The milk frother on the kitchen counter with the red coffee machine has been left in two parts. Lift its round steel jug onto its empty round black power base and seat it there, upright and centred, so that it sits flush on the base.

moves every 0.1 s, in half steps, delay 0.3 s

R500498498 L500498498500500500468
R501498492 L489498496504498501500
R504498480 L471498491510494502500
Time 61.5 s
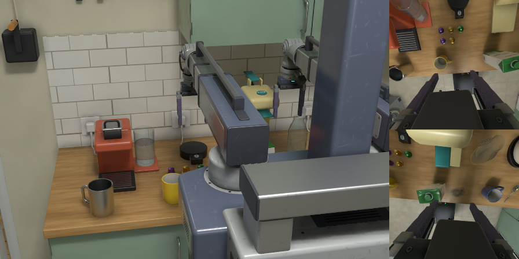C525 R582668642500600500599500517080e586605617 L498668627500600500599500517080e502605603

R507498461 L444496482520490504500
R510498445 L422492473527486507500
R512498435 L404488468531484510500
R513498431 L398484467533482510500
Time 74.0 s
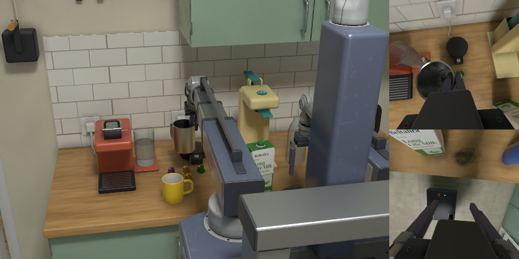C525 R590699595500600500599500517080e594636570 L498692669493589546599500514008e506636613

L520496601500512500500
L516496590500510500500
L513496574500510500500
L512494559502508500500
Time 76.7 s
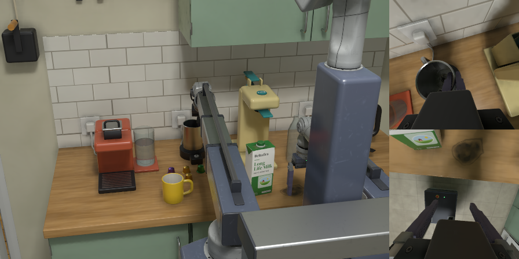C525 R590719595500600500599500517080e594656570 L507712708500588547600501498008e509656654

R500500500 L500500500500500498524
hold
hold
hold
hold
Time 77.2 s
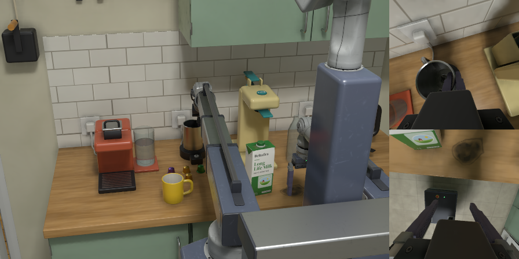C525 R590719595500600500599500517080e594656570 L507712708500589546600501498008e509656654

hold
hold
hold
L500496500502500498516
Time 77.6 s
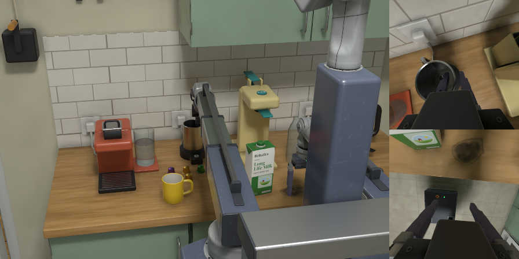C525 R590719595500600500599500517080e594656570 L507712708501589546600501498029e508656654

L500490500507500497500
L500480498515500497500
L500468498527500499500
L499456496535500500500
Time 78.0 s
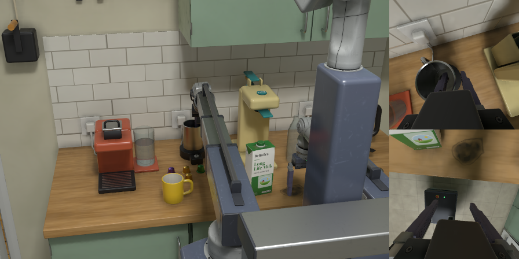C525 R590719595500600500599500517080e594656570 L507712708501588547600500498032e508656654

L499448482536500501500
L499448463535500500500
L500456435529498499500
L500464413520498500500
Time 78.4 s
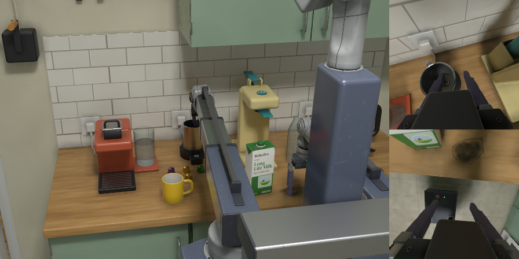C525 R590719595500600500599500517080e594656570 L507706708502579562600499497048e508656646

L500472400516500499500
L500476400514500501500
L501480415510500500500
L501484437508500499500
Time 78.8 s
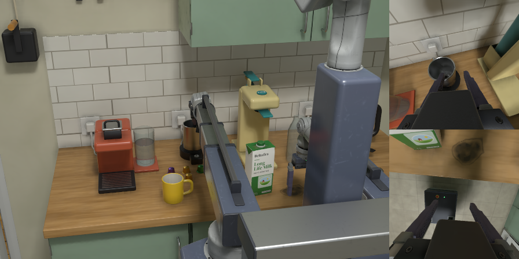C525 R590719595500600500599500517080e594656570 L506698695502567574600499498048e508656626

L500490467
L498496487502500500500
hold
L500498500
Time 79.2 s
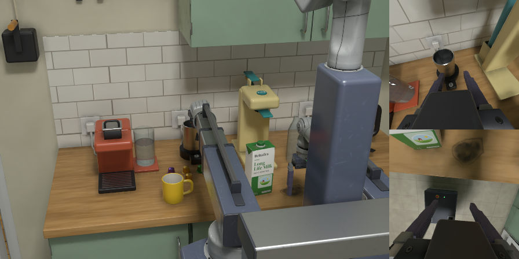C525 R590719595500600500599500517080e594656570 L506695679503561579600498498048e507656605

hold
hold
hold
hold
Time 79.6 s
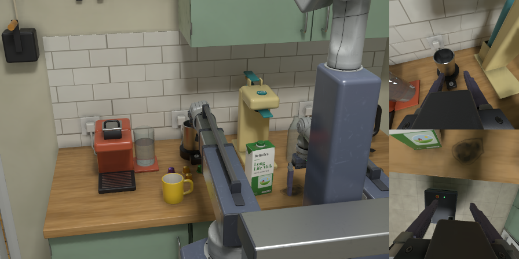C525 R590719595500600500599500517080e594656570 L506695679502561579600499498048e507656605

hold
hold
hold
hold
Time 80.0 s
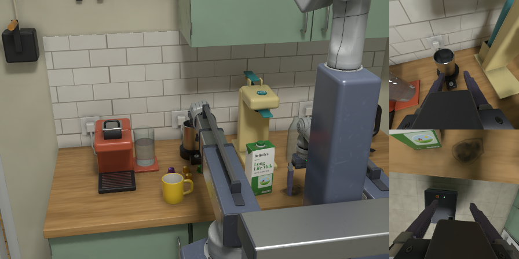C525 R590719595500600500599500517080e594656570 L506695679502561579600499498048e507656605

done
